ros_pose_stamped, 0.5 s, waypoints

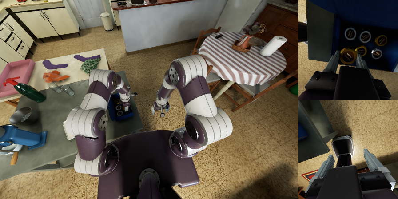R 317 -148 169, 0 0 -100, 0 -100 0, 94. L 436 118 104, -3 17 -99, 98 18 0, 53. Base. Camera 10 -12 859, 52 -9 -85, -17 -99 0
right_pose: {position: {x: 0.3174, y: -0.1476, z: 0.1693}, orientation: {x: -1.000, y: 0.000, z: 0.001, w: 0.000}}
right_gripper: {position: 0.0940}
left_pose: {position: {x: 0.4360, y: 0.1184, z: 0.1037}, orientation: {x: -0.638, y: -0.766, z: -0.055, w: 0.065}}
left_gripper: {position: 0.0528}
base: {forward: 0.0000, left: 0.0000, turn_left: 0.000}

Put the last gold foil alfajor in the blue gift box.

right_pose: {position: {x: 0.3173, y: -0.1475, z: 0.1693}, orientation: {x: -1.000, y: 0.000, z: 0.001, w: 0.000}}
left_pose: {position: {x: 0.4384, y: 0.1207, z: 0.0280}, orientation: {x: -0.638, y: -0.765, z: -0.058, w: 0.066}}
left_gripper: {position: 0.0490}
base: {forward: 0.0000, left: 0.0001, turn_left: 0.000}
